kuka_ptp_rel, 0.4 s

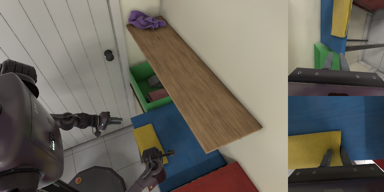R joints 15 15 -29 82 -57 -64 87, 471 -86 816, 17 11 -98, -4 -99 -12, 28. L joints -47 11 -8 115 6 -7 -83, 365 198 871, 87 -9 -49, -49 0 -87, 19. Torso joints 850. Base. Camera 335 -364 1800, 20 58 -79, 93 -38 -5

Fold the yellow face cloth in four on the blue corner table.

R: PTP_REL {A1 0.07, A2 -0.19, A3 0.17, A4 -0.24, A5 -0.26, A6 -0.13, A7 0.01}
R: GRIP(18.2)
